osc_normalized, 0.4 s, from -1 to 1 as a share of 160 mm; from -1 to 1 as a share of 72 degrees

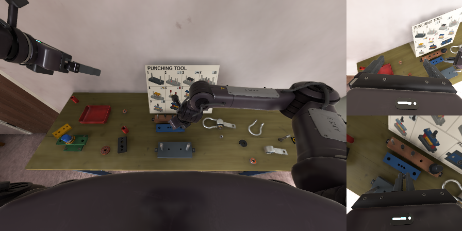R 422 -14 122, 32 23 -92, 59 -81 1, 8. L 465 300 425, 64 -21 -74, -43 -89 -13, 110. Base. Head 0 57. Camera 124 2 651, 54 0 -84, 0 -100 0

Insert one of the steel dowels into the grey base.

[-0.508, 0.162, -0.088, 0.000, -0.001, 0.071, 1.00, 0.000, 0.000, 0.000, 0.000, 0.000, 0.000, -1.00, 0.000, 0.000, 0.000, 0.000, 0.000]
